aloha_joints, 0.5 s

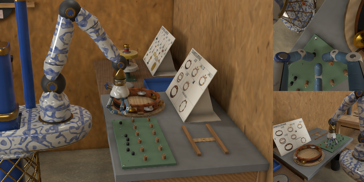R joints 8 10 7 136 -2 34 -5, 364 -4 909, 0 0 -100, 100 10 0, 20, tips 0 -19 132, 15 9 132, -15 9 132. Torso joints 522. Base. Camera 71 -1758 1705, 19 91 -36, 98 -21 0
[0.140, 0.167, 0.129, 2.380, -0.029, 0.593, -0.085, 0.14, 0.000, -0.019, 0.132, 0.015, 0.009, 0.132, -0.015, 0.009, 0.132, 0.522, 0.000, 0.000, 0.000]

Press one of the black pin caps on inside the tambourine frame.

[0.171, 0.176, 0.115, 2.390, -0.043, 0.570, -0.155, 0.15, 0.000, -0.019, 0.132, 0.016, 0.009, 0.133, -0.016, 0.009, 0.132, 0.522, 0.000, 0.000, 0.000]
